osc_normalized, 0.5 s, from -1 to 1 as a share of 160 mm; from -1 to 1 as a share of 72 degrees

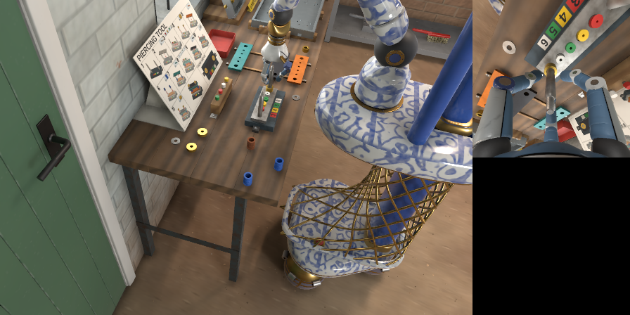R 407 -109 858, 1 -1 -100, 98 18 1, 35, tips 0 -26 147, 22 13 147, -22 13 147. Base. Camera 230 1047 1745, 16 -64 -75, -96 -29 5

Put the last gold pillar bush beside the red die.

[-0.010, -0.036, 0.424, 0.000, 0.002, 0.004, 0.45, 0.000, -0.011, 0.000, 0.009, 0.004, 0.000, -0.015, 0.007, 0.000, 0.000, 0.000, 0.000]
